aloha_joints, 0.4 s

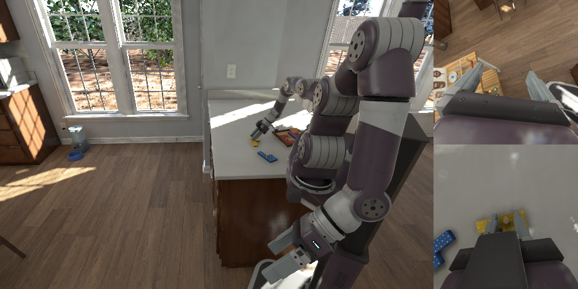R joints 55 81 7 64 -118 -42 45, 451 -516 33, 52 28 -81, 47 -88 0, 35. L joints 112 3 26 134 82 43 -10, 104 484 307, 57 37 -73, 8 -91 -40, 94. Torso joints 929. Base. Camera 90 803 769, 37 -77 -51, -90 -44 1
[1.949, 0.058, 0.445, 2.335, 1.431, 0.742, -0.178, 1.00, 0.954, 1.409, 0.119, 1.118, -2.068, -0.727, 0.781, 0.37, 0.929, 0.000, 0.000, 0.000]

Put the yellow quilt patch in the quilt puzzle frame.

[1.949, 0.058, 0.446, 2.335, 1.431, 0.742, -0.178, 1.00, 0.954, 1.408, 0.120, 1.119, -2.062, -0.723, 0.783, 0.00, 0.929, 0.000, 0.000, 0.000]
